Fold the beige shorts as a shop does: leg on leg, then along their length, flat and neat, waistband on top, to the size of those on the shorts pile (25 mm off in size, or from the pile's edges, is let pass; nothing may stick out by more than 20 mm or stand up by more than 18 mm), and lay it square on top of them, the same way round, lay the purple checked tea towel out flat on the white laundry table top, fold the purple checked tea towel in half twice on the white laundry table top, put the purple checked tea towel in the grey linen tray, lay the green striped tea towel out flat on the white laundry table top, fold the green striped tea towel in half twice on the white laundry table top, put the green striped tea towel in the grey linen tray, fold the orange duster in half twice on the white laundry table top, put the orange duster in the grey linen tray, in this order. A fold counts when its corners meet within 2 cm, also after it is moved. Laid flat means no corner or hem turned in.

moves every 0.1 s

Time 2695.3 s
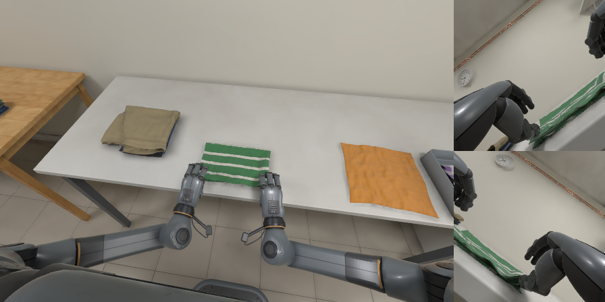C552 R532655336503552586502414552031t517523623i526571624m506571624r485571621e600604254 L479654344518552584489585449031t517477624i526430625m506429625r485429621e398604263 E509552

R498500491 L499500490
R498499491 L499499490
R499499490 L499499491e496497500
R499500491 L498500491e497497500
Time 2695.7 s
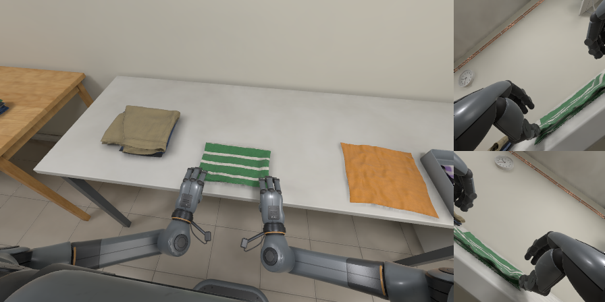C552 R531655332503552586502414552031t517523623i526571624m506571624r485571621e601605252 L479654340518552584489585449031t517477624i526430625m506429625r485429621e397604262 E509552

R499500492 L499500492
R499500493 L500500493
R499500494 L499500494
R500500496 L499500496
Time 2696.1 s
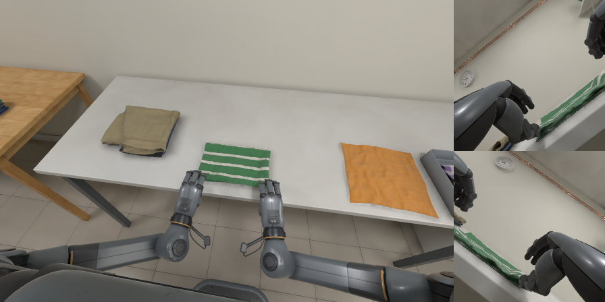C552 R531655329503552586502414552031t517523623i526571624m506571624r485571621e601605250 L478654337518552584489585449031t517477624i526430625m506429625r485429621e396603261 E509552

R500500498
hold
hold
hold
L495499500500501500500m500501500
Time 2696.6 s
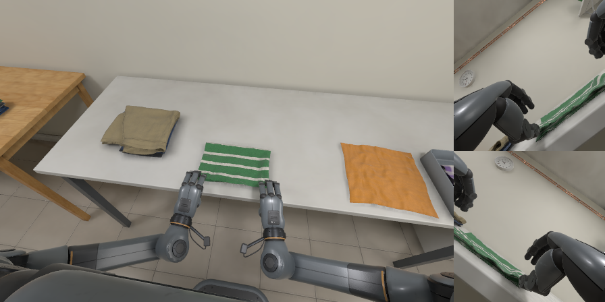C552 R531655329503552586502414552031t517523623i526571624m506571624r485571621e601605250 L479654337518552584489585449031t517477624i526430625m506429625r485429621e396603261 E509552

L490498500t500498500i500502500m500502500r500502500
L485498500499501500500
L481497500499502500500t500497500i500503500m500503500r500503500
L479497501499502500500t500496500m500501500
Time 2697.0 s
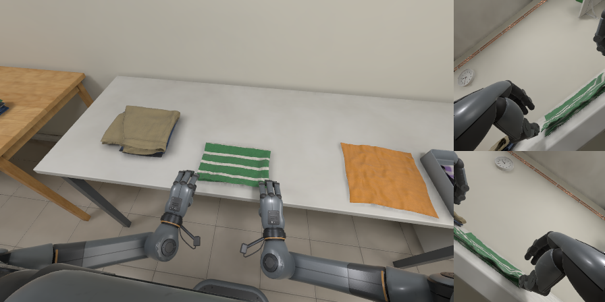C552 R531655329503552586502414552031t517523623i526571624m506571624r485571621e601605250 L471653337520553582487585449026t517475624i525432625m506432625r486432621e391598260 E509552

L479497501499502500500t501492498i500504499m500502499r500503500
L480497500499502500500t500499500i500501500m500501500
L480497500499502500500t500496499i500503499m500502500r500503500
L479497501499502500500t499502501i500501501
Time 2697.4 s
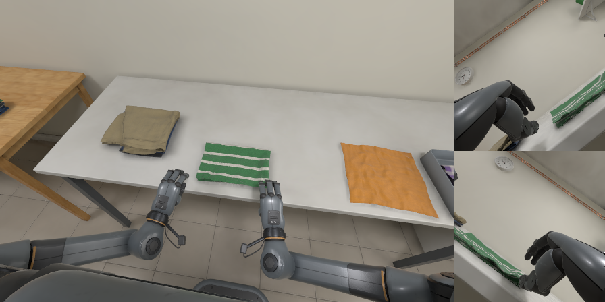C552 R531655329503552586502414552031t517523623i526571624m506571624r485571621e601605250 L462652337523554581486584447020t517470623i525435624m506433624r486435621e386591260 E509552

L480497501t500499500i500501500m500501500r500502500
L482498501499501501500t501493498i500504499m500502499
L484498500499501501500t500501500i500501500m500501500r500501500
L488498500499501500500t500497500i500503500r500501500
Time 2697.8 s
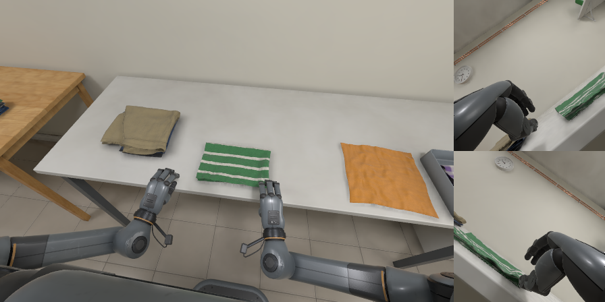C552 R531655329503552586502414552031t517523623i526571624m506571624r485571621e601605250 L455651338524556580484583446015t517468623i525437624m506435624r486436621e382584260 E509552

L492499501t499503502i500500501m500501501
Lt500499500i500501500
L499500500t501494498i500504499m500503499
Lt500501500i500499500m500502500
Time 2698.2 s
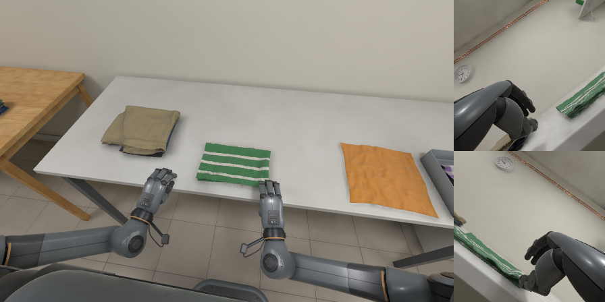C552 R531655329503552586502414552031t517523623i526571624m506571624r485571621e601605250 L453651338524556579484583446011t517466622i525439624m506437624r486437621e381583260 E509552

Li500499500m500501500
Rt500501500i500499500m500499500r500499500 L501499500i500498500m500499500r500501500
R500497502498500500500t500504500 L504498503498500501500t500501500m500501500
R500494503496500500500t500502500m500498500r500497500 L508497506496500501500t500498500i500502500m500503500r500503500
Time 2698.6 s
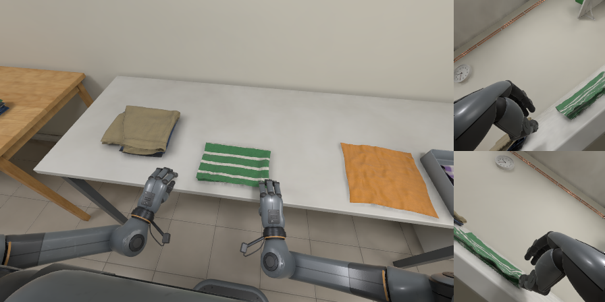C552 R531654329503553585502415553029t517525623i526570624m506570624r485570621e602605250 L454650339524558578484582445015t517469623i525438624m506437624r486438621e381582260 E509552

R500491505493501500500i500501500m500499500r500497500 L513495510494499502500t500496499i500501500m500501500r500502500
R501489507491501500500t500506499i500498500m500498500r500495500 L517494512492499502500t500499500m500502500r500502500
R501490508491501500500t500501500i500499500r500498500e508491504 L518495512491499503500r500502500
R500492509491501501500t500504500i500497500m500495500r500495500 L518496513491499503500t501495499i500502499m500502499r500504500
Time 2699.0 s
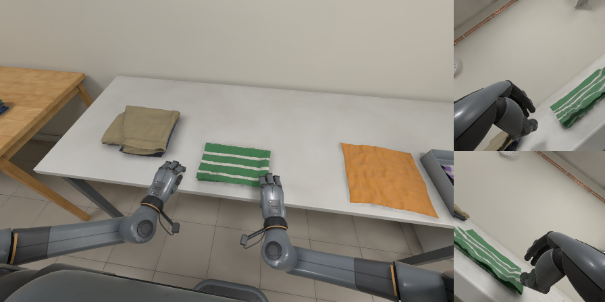C552 R531650332504564577503423564024t517528623i526569624m506568624r486566621e604602251 L461649344520568571482574435011t517467623i525439624m506440625r486440621e382583262 E509552

R500494511490501501500i500497500 L518497513491499503500t500499500i500501500m500502500r500502500
R501496512490501500500t500503500i499494500m500495500r500495500 L517498512491499502500t500497500i500503500m500505500r500505500
R501497512490501500500t500503500i500497500m500495500 L517498513491499502500t500498501i500502501m500504501r500505500e506506511
R501498512490501501500t500503500i500497500m500495500r500496500 L517498513491499503500i500503500m500505500r500505500
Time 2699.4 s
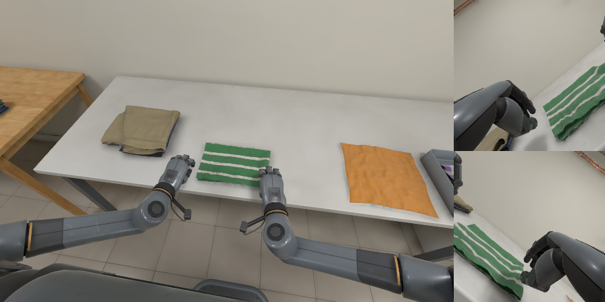C552 R531649337504575566504434575015t517531623i525564624m506562624r486561621e606600253 L469648349517577561480563425005t517464623i525441624m506444625r487446621e384586266 E509552

R501500515489501501500t500503500i500497500m500496500 L518501513490498503500t500497500i500504500m500505500r500504500
R501502518488501501500t500503500m500496500r500496500 L520504513489498503500t500495500i500504500
R501505520488500501500t500503500i500497500m500497500 L520506514489498503500i500504500m500503500
R501507520487500501500t500503500i500496500m500495500r500496500e496494516 L518508514489498502500t500496500i500504500
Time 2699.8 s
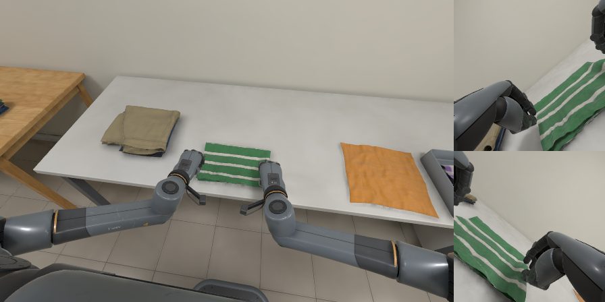C552 R532651345503586551506449586008t517534623i525561624m506557625r487557621e605598256 L478650354512587548479549415000t517460624i524446625m506448625r487449621e390591272 E509552

R501509518487501500500t500504500m500495500r500495500e495495517 L514511512489499502500t500496498i500502499m500502499
R501511515489501500500i500496500m500495500r500495500e495497514 L510512510490499503500t501489496i500506498m500504498
R500512509493500501500t500504500i500496500m500496500 L506512507494499502500t501488495i499507497
R500512504497500501500t500504500i500496500 L502513503t500497500i500502500m500501500
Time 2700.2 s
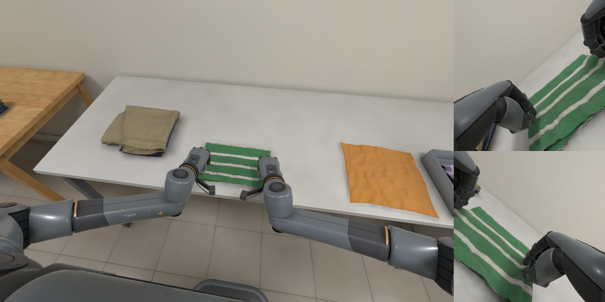C552 R532657349503593538507462592000t517538623i524556624m506552625r487552621e603597262 L482656358509593537479538410000t517457623i524447624m506449624r487449621e395594278 E509552

R500511501t500504500i500496500 L500511501499500500500t500498500
R501508500t500503500i500496500 L500508500
R501505500t500503499i500498499m500499499 L500504500
Rt501510496i500495498m500497498
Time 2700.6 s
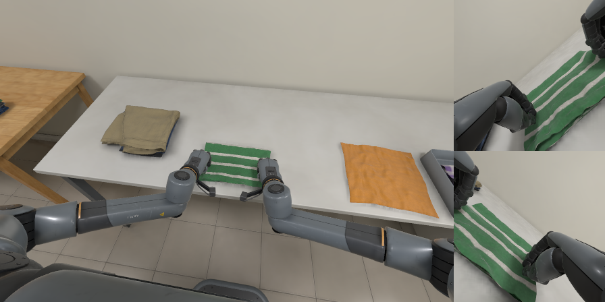C552 R532660350503593538507462592000t517541623i524553624m506551624r487552621e602598262 L482659358509593536479537410000t517458624i524446625m506449625r487449621e396595278 E509552

Rt502518493i499491496m500493497r500496500 L500500500
Rt502519492i499489496m500492497
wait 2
Rm500494497r500499500
R500501500 L500501500
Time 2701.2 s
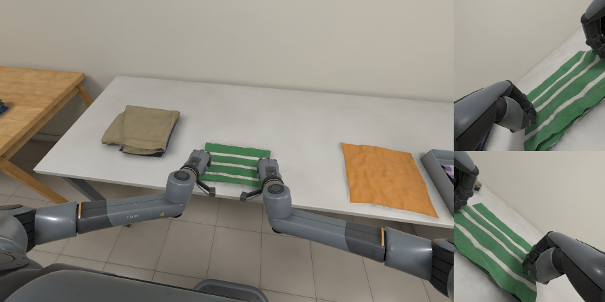C552 R532660350503593538507462592000t517544622i524553624m506549624r487548621e602598262 L482659358509593536479537410000t517458624i524446625m506449625r487449621e396595278 E509552

R500502500
R499503500
L500501500
R500502500
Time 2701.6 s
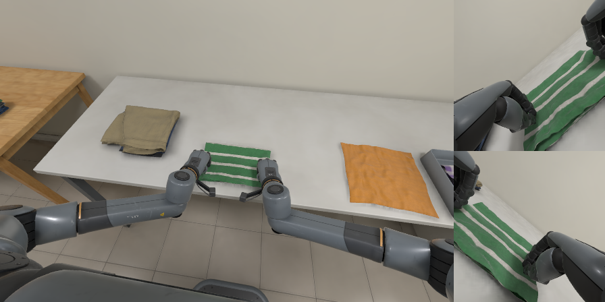C552 R532661350503593538507462592000t517544622i524553624m506549624r487548621e602599262 L482660358509593536479537410000t517458624i524446625m506449625r487449621e397596278 E509552

R501502500
R500502500 L500501500
R500502500
R500502500 L500501500
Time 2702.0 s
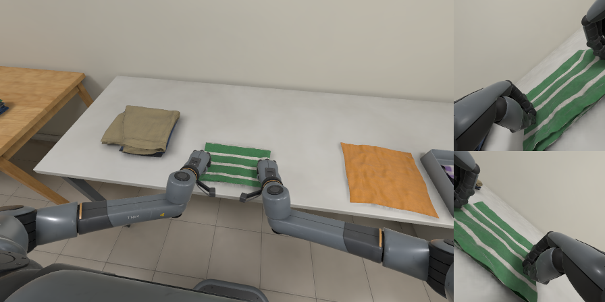C552 R532662350503592538507462592000t517544622i524553624m506549624r487547621e601599262 L482660358509593536479537410000t517458624i524446625m506449625r487449621e397596278 E509552

R500502500 L500501500
R500502500
R500502500 L500501500
R500502500 L500502500
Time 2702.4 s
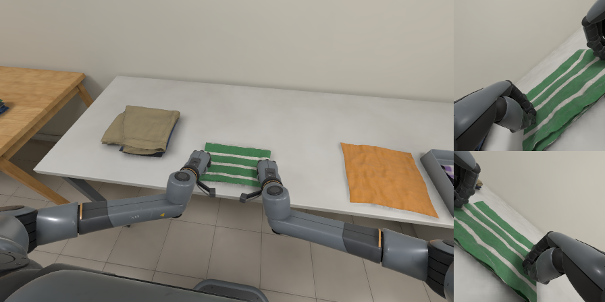C552 R532662350503592538507462592000t516544622i524553624m506549624r487547621e601599262 L482660358509593537479538410000t517458624i524446625m506449625r487449621e397596278 E509552

hold
hold
Lt501491497i500506498m500504499r500504500
Lt502484493i499510496m500507497
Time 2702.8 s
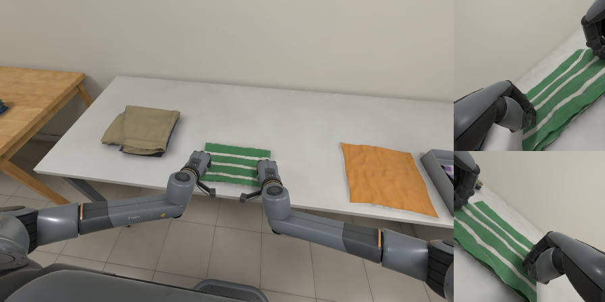C552 R532662350503592538507462592000t516544622i524553624m506549624r487547621e601599262 L482661358509593536479538410000t517458623i524447625m506449625r487449621e397596278 E509552

Lt503480491i499512494m500508496
Li499512495
Li499511495
Lm500507497
L500502500t502487495i499509497m500503498r500496500
L500504500t501495498i500504499m500500499
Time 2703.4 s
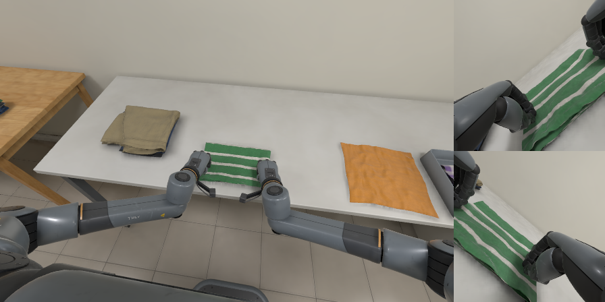C552 R532662350503592538507462592000t516544622i524553624m506549624r487547621e601599262 L482661358509593537479538410000t516456622i524447624m506450625r487452621e397596278 E509552

L500504500t500500499i500501500m500499500
L500502500t501495498i500504498m500503499r500503500
L500502500t502487495i499509496m500506498
R500502500 Lt503482493i499512495m500508497
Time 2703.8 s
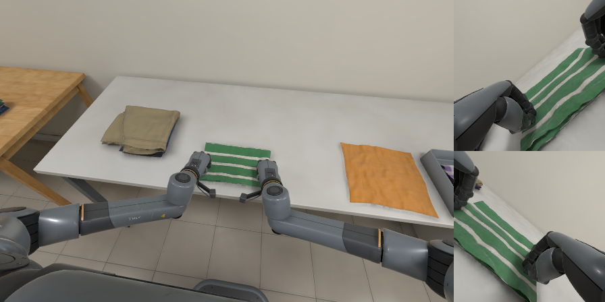C552 R532662350503592538507462592000t516544622i524553624m506549624r487547621e601599262 L482662358509593537479538410000t516456622i524447625m506450625r487451621e397597278 E509552

L500501500
Lt503483493
hold
Lm500507496
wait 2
L500501500
R500502498 L500501499
R500502497 L499501497
